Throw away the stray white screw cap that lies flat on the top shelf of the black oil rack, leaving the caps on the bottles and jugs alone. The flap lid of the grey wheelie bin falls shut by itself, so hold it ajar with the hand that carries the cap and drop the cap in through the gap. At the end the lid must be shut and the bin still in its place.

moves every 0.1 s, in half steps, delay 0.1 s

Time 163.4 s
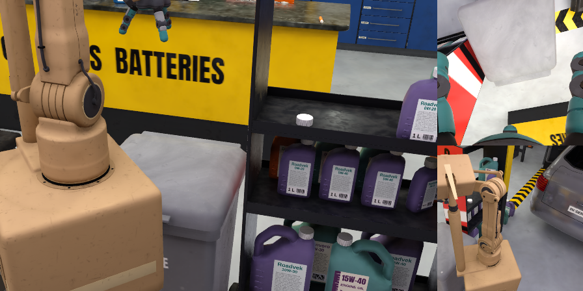C527 R453586602500600500446500584133t500420620i570540620m430540620e424507501

hold
R510504492502504501500t500504500i497498500m503498500
R530510479504512499500t500507500i494496500m506496500
R553516464508520500500t500510500i491495500m509495500
R570522452513528499500t500511499i491495499m509495499
R585528443515534500500t500511499i491495499m509495499
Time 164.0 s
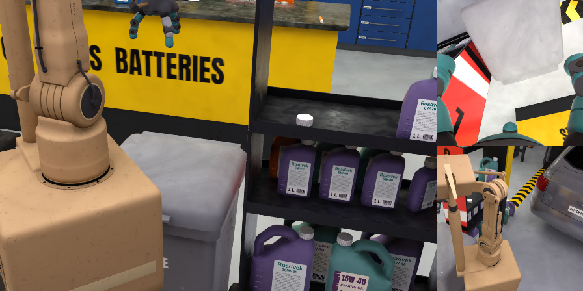C527 R464589595500600506459495591119t500430620i561535620m440535620e422507497

R595530438516538500500t500511499i491495499m509495499
R599532437516540502500t500511500i491495500m509495500
R601532437516540502500t500506500i491495500m509495500
R602530440517540505500t500506500i495497500m505497500
R604530442517540505500t500504500i496497500m504497500
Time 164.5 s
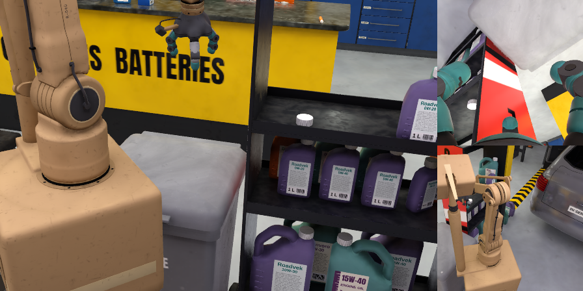C527 R487597581502598520490480598094t500443619i549529620m451529620e419507495

R605532445517540506500t500505500i496497500m504497500
R609534448516540508500t500511499i487492498m513492498
R611534452516540508500t500502500i497499500m503499500
R612534459518538511500t500498500i502501500m498501500
R611536469518538511500
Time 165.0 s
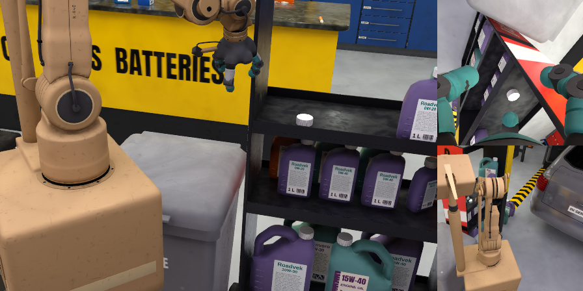C527 R519607566504593537531464588079t500449619i542525619m458525619e433508504

R615538478517538513500
R614540492519538515500
R614542507519538515500
R607540526518538517500
R600540546520536520500
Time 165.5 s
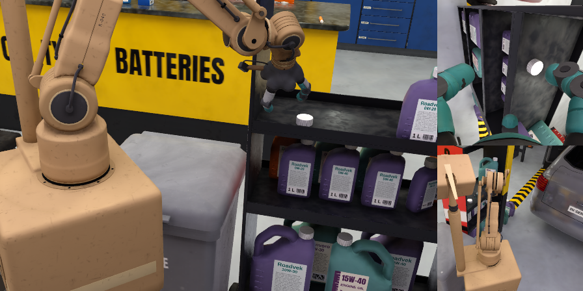C527 R549618565506586551564458564086t500446619i546527619m454527619e461516511

R588540568520536520500
R575538584522536520500
R558530587520530520500
R540524578516524517500
R525516562513520514500
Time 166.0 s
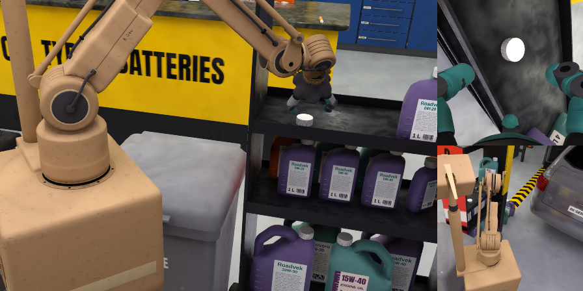C527 R568628585508577563587463534086t500446619i546527619m454527619e481531520

R515508547510514511500
R507504529505508505500
R501500513
hold
hold
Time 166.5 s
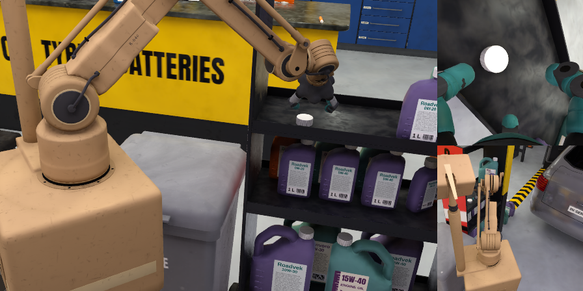C527 R571629592508575566591467526086t500446619i546527619m454527619e483534523

hold
hold
R498510516
R496522532502500501500
R494532546
R495540552
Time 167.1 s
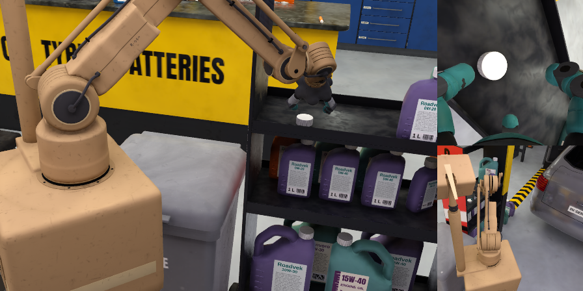C527 R570632597508574567591467526086t500446619i546527619m454527619e484536525

R494544548
R496542538
R497536526
R496530515t500502500i498499500m502499500
R497522505t500505500i495497500m505497500
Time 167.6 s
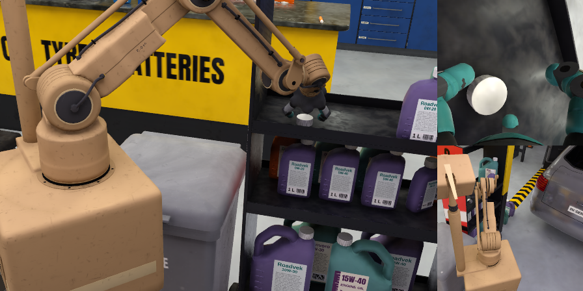C527 R569644608508574567591467526086t500447619i546527619m454527619e489545533

R499516502t500509500i492496500m508496500
R500512500t500511500i491495500m509495500
R500508500t500512500i490494500m510494500
Rt500502500i497498500m503498500
R499500498t500507497i489494496m511494496
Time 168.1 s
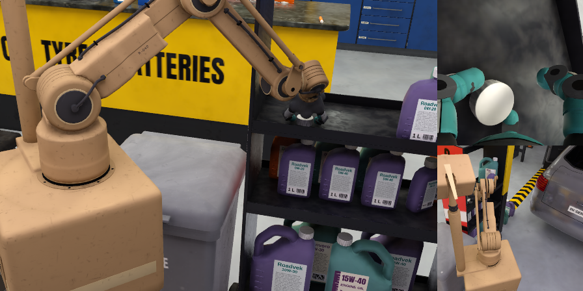C527 R569647608508574567591467526064t500458620i536521619m462522620e490547534

Rt500514494i482489491m520488490
Rt500520491i477487486m525485485
Ri483490490m524486487
Rt500521491i490494494m525485486
Ri497498500
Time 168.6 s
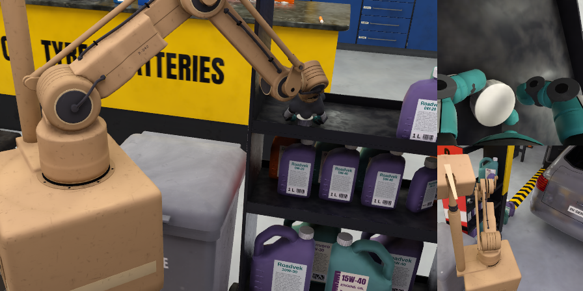C527 R569647608508574567591467526044t500460618i514508608m465520618e490547533

Ri500500503
hold
R500492500499494496500i500500501
R499484498496488491500
R496474493492480483500
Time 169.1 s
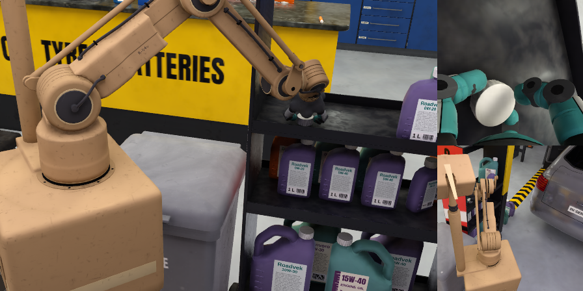C527 R569646608508574566589465529044t500460618i514508610m464521619e490547533

R493464486490470477500
R490458477487460472500
R484460467485456469500
R479464460485452469500
R479468455485450469500
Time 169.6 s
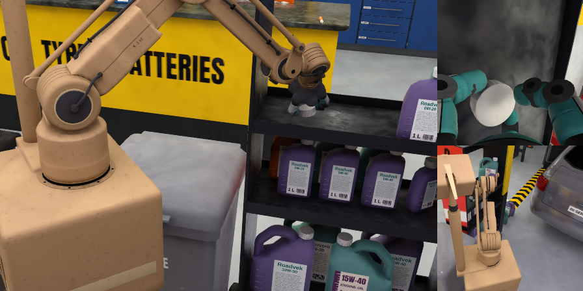C527 R566636600505581559559450563044t500460618i514508610m464521619e484537529

R475474452485450471500
R474482450487450472500
R472488449486448474500
R469492451486448474500
R469498451488448476500
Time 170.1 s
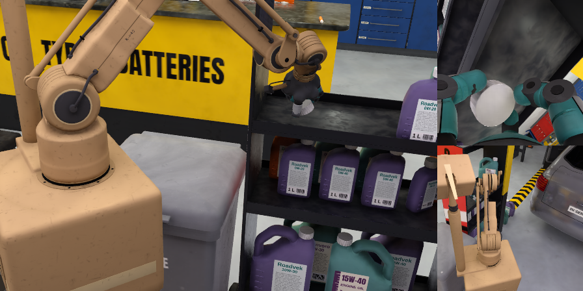C527 R558632587501587549509451587044t500460618i514508610m464521619e477529524

R467504450488446476500
R465510452487446478500
R464516456489444480500
R463522459489444480500
R464528462489444480500
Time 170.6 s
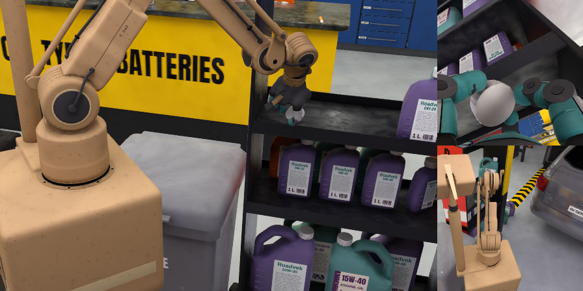C527 R550634576497591540460462583044t500460618i514508610m464521619e474526521

R464532464488444482500
R465536468489444485500
R464538470491442485500
R466542473491442485500
R465542474491442487500
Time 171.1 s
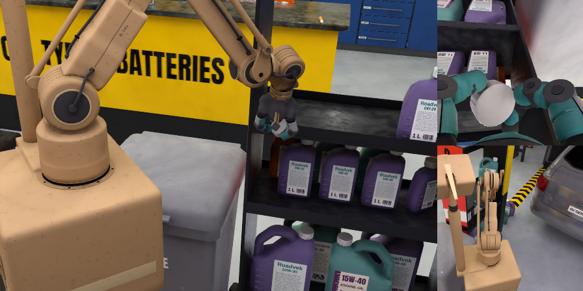C527 R539645566494596528415480548044t500460618i514508610m464521619e474526521

R465544474490442489500
R467544475492442492500
R469544477492442492500
R473538478493450494500
R476532481495458497500
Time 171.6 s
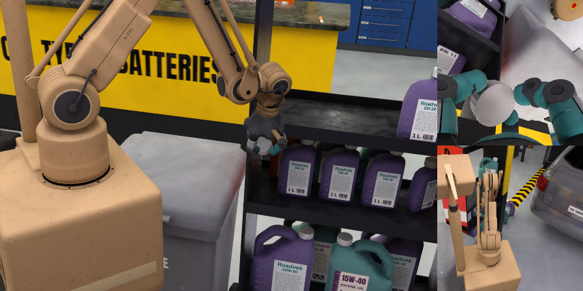C527 R531657560490598517401490499044t500460618i514508610m464521619e478530524

R483522485497470497500
R488514491498480499500
R493508496498490499500
hold
hold
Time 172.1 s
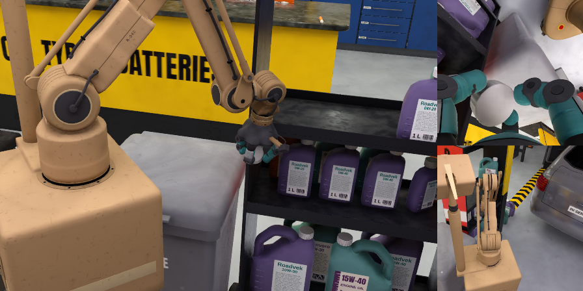C527 R528661557489598513402491483044t500460618i514508610m464521619e479531525

hold
R500500500
R500506500e500508500
R500514500e500516500
R500522500e500524500
R500528500e500530500
R500536500e502538501
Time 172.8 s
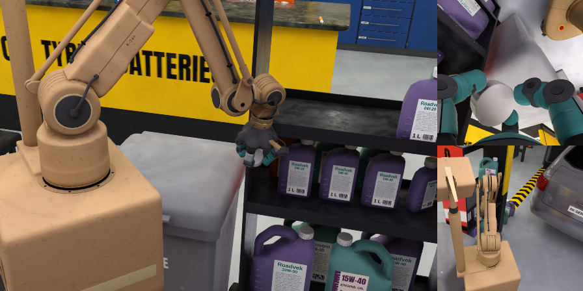C527 R528664558489598513402491483044t500460618i514508610m464521619e479534525

R501544498e502544501
R501550498e506548502
R500556500t500519492i500500499m527485485e509552504
R500550500e505548503
R500542500e500542500
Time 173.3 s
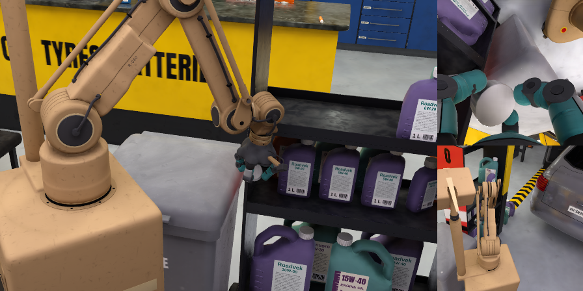C527 R528677557489598513402491483044t500460618i514508610m464521619e480547526

R498538499e500540500
R498540499e498542499
R500542500e500544500
R500544500e500544500
R500540500e502542501
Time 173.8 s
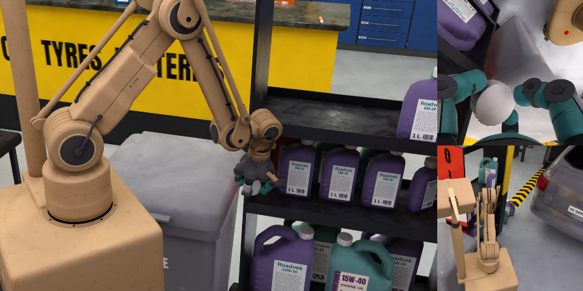C527 R528689557489598513402491483044t500460618i514508609m464521619e480558525

R500542500e500542500
R500540500e502542501
R500542500e500542500
R500542500e500542500
R500538500e500540500
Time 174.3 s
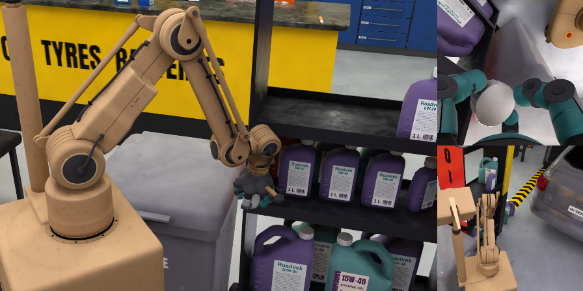C527 R528700558489598513402491483044t500460618i514508609m464521619e480570526

R500540500e498542499
R498544499e500544500
R498542499e500542500
R500540500e500542500
R501542498e500544500
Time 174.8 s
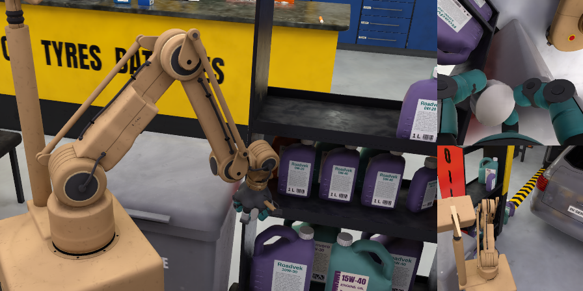C527 R528713558489598513402491483044t500460618i514508609m464521619e480584526

R501546498e502546501
R500544500e502544501
R500538500e500540500
R500542500e500542500
R500540500e500540500
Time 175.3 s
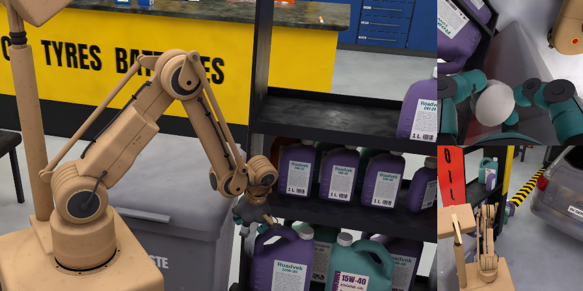C527 R528724557489598513402491483044t500460618i514508609m464521619e480595526

R500538500e500538500
R498534499e496536499
R498538499e498538499
R500536500e500538500
R500532500e495536497
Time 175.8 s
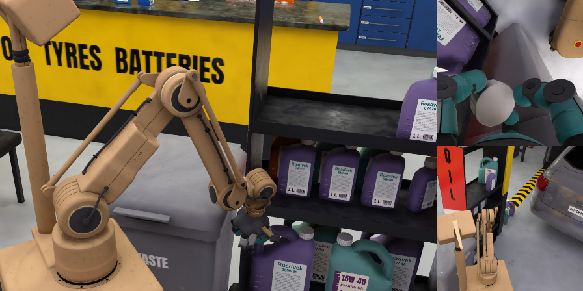C527 R528734557489598513402491483044t500460618i514508609m464521619e480604526

R500524500e491530496
R500516500e495520497
R500510500e500510500
Re502504501
hold
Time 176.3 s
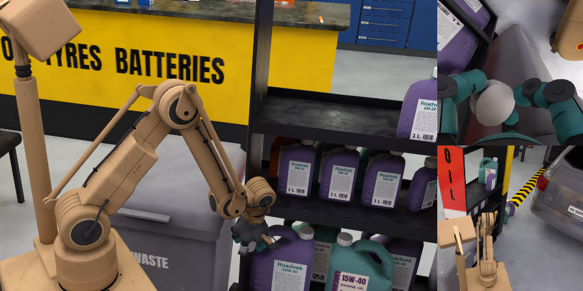C527 R528740558489598513402491483044t500460618i514508609m464521619e479610525

hold
hold
R496500499500498500500
R492500500
R490500499
R489500501
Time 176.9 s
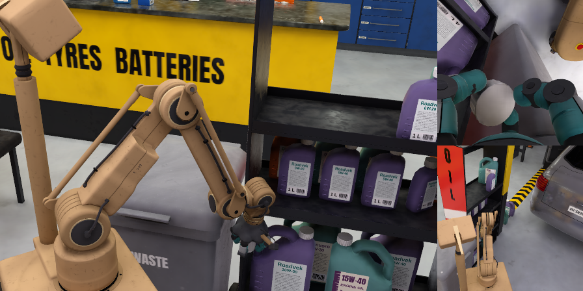C527 R527740558488598513402491482044t500460618i514508609m464521619e479610525

R489500503
R487500503
R487500501
R489500501
R489500501
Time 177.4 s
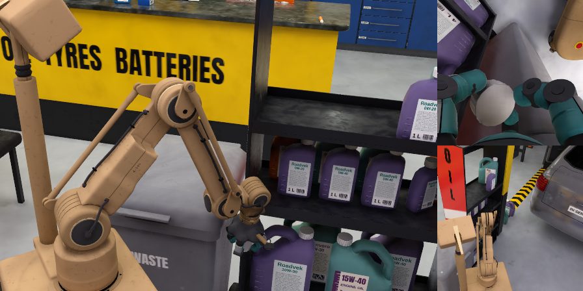C527 R524740558489598513402491482044t500460618i514508609m464521619e478609526

R489500501
R489500501
R489500503
R489498503
R487498503
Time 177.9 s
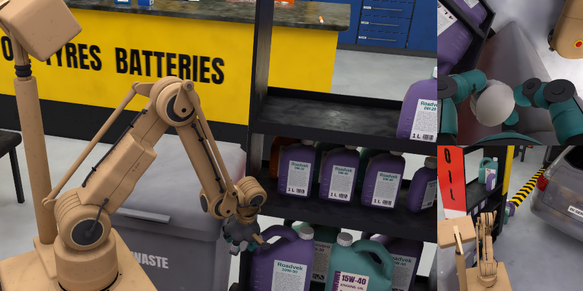C527 R521740559488598513402491482044t500460618i514508609m464521619e477609526

R487500501
R489500501
R500500500
hold
hold
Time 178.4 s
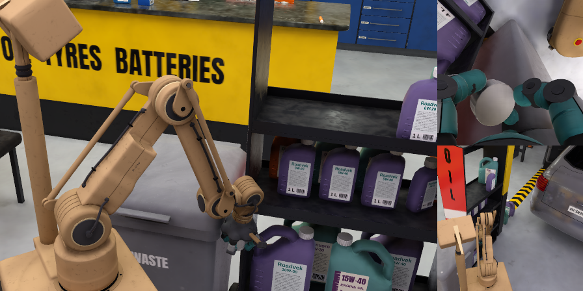C527 R519740559488598513402491482044t500460618i514508609m465520619e476609527

hold
hold
hold
R502492499501500498500
R504486499
R501482498
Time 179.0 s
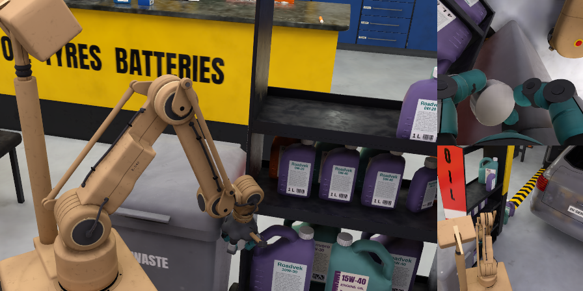C527 R520739559489599513402492482044t500460618i514508609m465520619e476608526

R499476498498500501500
R495462497495500505500
R492450498494500507500
R490442499497500512500
R487438501500500515500
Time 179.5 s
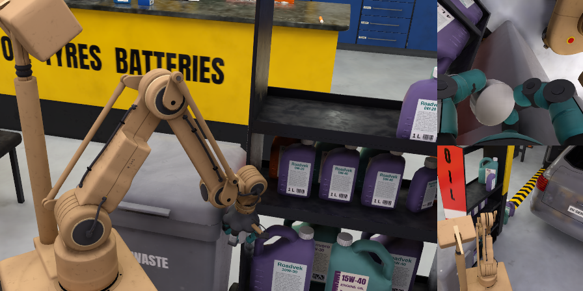C527 R520729558484598510402485483044t500459619i514508609m465520619e469602523

R484438506505502520500t500519492i501501501m525486485
R481440510510502525500
R480444513514504526500
R477448517518504527500
R475460518520506528500
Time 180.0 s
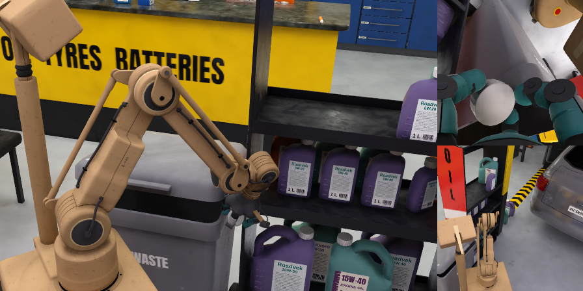C527 R516714561463591520408465485044t500459619i515508610m465520619e466599518

R475470518522506526500
R477474519525506525500
R476476521525508525500
R478474521525508525500
R477474523525508525500
